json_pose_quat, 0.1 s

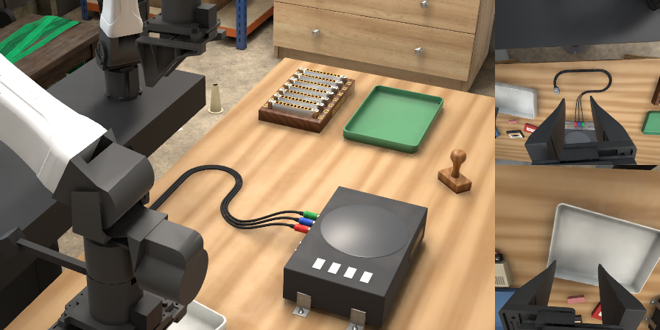R 398 -305 880, -5 1 -100, 7 100 0, 75. L 258 102 1022, 3 -8 -100, -5 100 -8, 45. Camera 844 -843 1545, -36 77 -53, 91 42 0
{"right": {"position": [0.398, -0.305, 0.880], "rotation": [0.027, -0.035, -0.999, -0.003], "gripper": 0.075}, "left": {"position": [0.258, 0.102, 1.022], "rotation": [0.016, -0.027, 0.999, -0.040], "gripper": 0.045}}

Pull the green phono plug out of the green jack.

{"left": {"position": [0.294, 0.102, 1.010], "rotation": [0.031, -0.031, 0.998, -0.036], "gripper": 0.035}}
